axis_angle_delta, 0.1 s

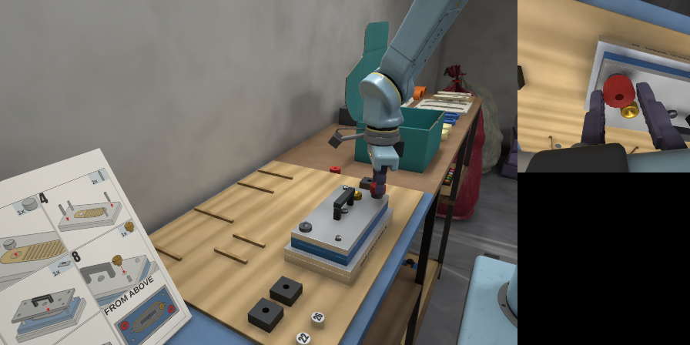R 387 -122 105, 0 0 -100, -45 89 0, 33. Camera 194 570 432, 54 -74 -40, -82 -57 -5

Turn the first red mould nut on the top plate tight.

position: 0.8 0.3 0.0; rotation: 0.00 0.00 1.00 25.0; gripper: 4.1
